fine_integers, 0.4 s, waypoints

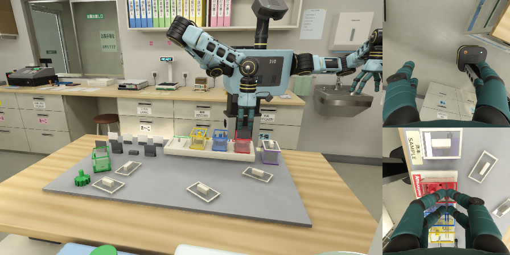R 395 -189 1001, 0 1 -100, 94 -33 0, 0, tips 19 -7 131, 19 8 132, -19 8 130, -19 -7 131. L 301 420 1109, 0 0 -100, 0 -100 0, 112, tips 19 66 131, 19 -66 131, -19 -66 131, -19 66 131. Base. Camera 1158 -514 1281, -93 14 -34, 15 99 0
39478,-18902,100141,-25640,-18118,-95,0,1856,-667,13111,1857,795,13161,-1857,820,13030,-1857,-667,13073,30112,42032,110945,31404,25,-43,11170,1857,6611,13104,1857,-6608,13104,-1857,-6608,13104,-1857,6612,13102,0,0,0

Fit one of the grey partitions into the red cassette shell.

39445,-18947,98855,-25579,-18216,-97,0,1856,460,12608,1857,-1006,12290,-1857,-565,12364,-1857,887,12287,30105,41993,110963,31415,33,-35,11170,1857,6611,13104,1857,-6608,13104,-1857,-6608,13104,-1857,6615,13101,-23,-9,-2
